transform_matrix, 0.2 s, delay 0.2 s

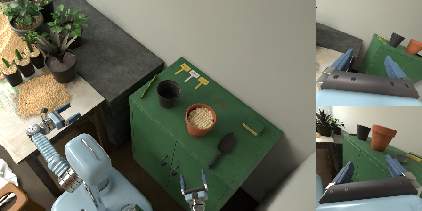R 345 -296 936, 65 76 -7, 71 -57 42, 94. L 156 393 934, 100 -5 -7, -3 -98 20, 94. Camera -187 -512 2332, 42 37 -83, 71 -71 4
right matrix: -0.281 0.710 0.646 0.345 0.318 -0.566 0.760 -0.296 0.905 0.419 -0.066 0.936; gripper: 0.094
left matrix: 0.078 -0.035 0.996 0.156 0.199 -0.979 -0.050 0.393 0.977 0.202 -0.070 0.934; gripper: 0.094

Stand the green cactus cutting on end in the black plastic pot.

right matrix: -0.281 0.709 0.646 0.346 0.318 -0.567 0.760 -0.296 0.905 0.420 -0.066 0.964
left matrix: 0.078 -0.035 0.996 0.157 0.199 -0.979 -0.050 0.393 0.977 0.203 -0.070 0.961
